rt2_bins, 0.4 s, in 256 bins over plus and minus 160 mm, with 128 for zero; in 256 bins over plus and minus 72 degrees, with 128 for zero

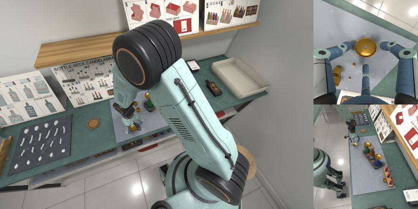R 357 231 52, 0 0 -100, 16 99 0, 70, tips 0 -44 146, 37 22 146, -37 21 147. Base. Head -20 57. Camera 36 186 745, 51 -19 -84, -35 -94 0

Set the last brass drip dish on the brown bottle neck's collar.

0 128 128 124 128 128 129 128 128 128 128 128 128 128 128 128 128 128 128 128 128 128
